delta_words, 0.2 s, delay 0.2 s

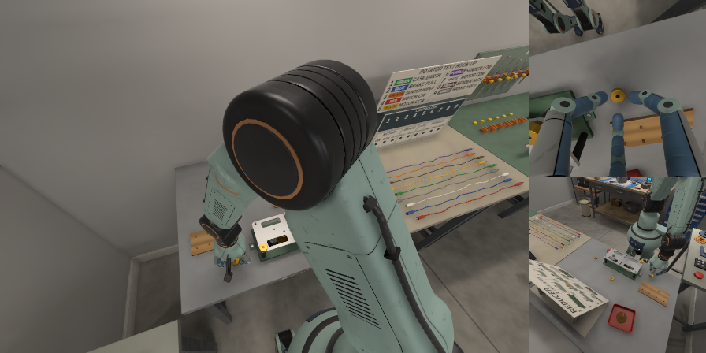R -99 671 232, 1 100 -1, -91 1 42, 35, tips 0 -25 146, 22 13 146, -22 13 146. Base. Camera 715, 0 76 65, 100 0 0

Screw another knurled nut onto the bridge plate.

R down 14 near 1 tipaway 0 close 5t500503500i496498500m504497500 B500500500
